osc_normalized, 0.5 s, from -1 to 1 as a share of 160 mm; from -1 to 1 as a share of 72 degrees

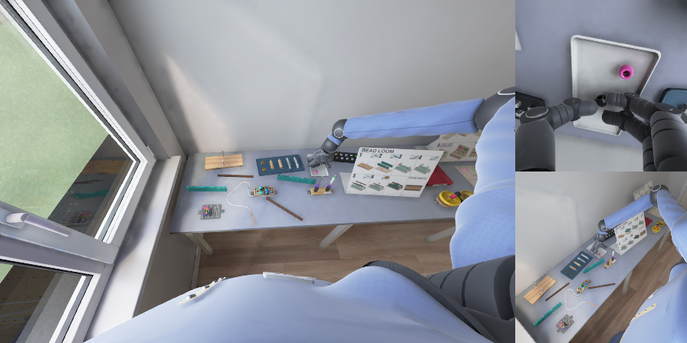R 799 -452 14, 31 -10 -95, 0 99 -10, 8, tips 0 -17 158, 15 16 160, -15 12 158. Camera 131 -14 848, 61 -5 -79, -9 -100 0

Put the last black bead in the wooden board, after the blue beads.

[-0.001, 0.004, 0.124, 0.000, 0.000, 0.000, 1.00, 0.000, 0.007, 0.000, 0.000, -0.015, -0.001, 0.000, -0.009, 0.001]
